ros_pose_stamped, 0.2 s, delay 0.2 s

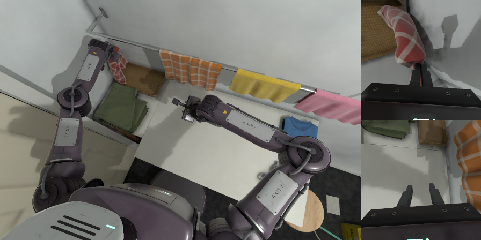R 520 -8 235, 36 39 -85, 93 -13 34, 39. L 772 512 231, 50 44 -74, 12 82 56, 4. Base. Camera 218 -125 988, 29 16 -94, 24 -97 -9
right_pose: {position: {x: 0.5202, y: -0.0084, z: 0.2346}, orientation: {x: -0.698, y: -0.661, z: -0.275, w: 0.017}}
right_gripper: {position: 0.0388}
left_pose: {position: {x: 0.7718, y: 0.5117, z: 0.2313}, orientation: {x: 0.132, y: 0.925, z: 0.272, w: 0.232}}
left_gripper: {position: 0.0036}
base: {forward: 0.0000, left: 0.0000, turn_left: 0.000}

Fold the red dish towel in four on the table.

right_pose: {position: {x: 0.5202, y: -0.0083, z: 0.2347}, orientation: {x: -0.698, y: -0.660, z: -0.275, w: 0.017}}
left_pose: {position: {x: 0.7719, y: 0.5118, z: 0.2312}, orientation: {x: 0.132, y: 0.925, z: 0.272, w: 0.232}}
left_gripper: {position: 0.0000}
base: {forward: -0.0001, left: 0.0001, turn_left: 0.000}
